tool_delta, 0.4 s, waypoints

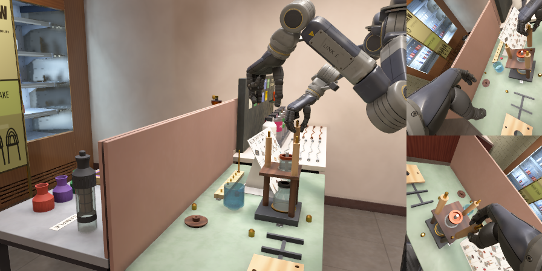R 368 228 1209, 0 100 0, -99 0 -14, 16, tips 14 32 124, 23 62 125, 6 63 125, -10 43 56, -22 42 51. L 176 86 882, 0 100 0, 48 0 -88, 72, tips 16 -3 124, 24 -90 126, 7 -90 125, -10 -40 66, -21 -39 59. Base. Camera 559, 0 21 98, 100 -1 0

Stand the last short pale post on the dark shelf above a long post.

R504495509498500500486t502517494i499491497m500491497r500500499l500500500 L500500500500500500499t500499500i500500500m500500500r500500500l500500500 B500500500
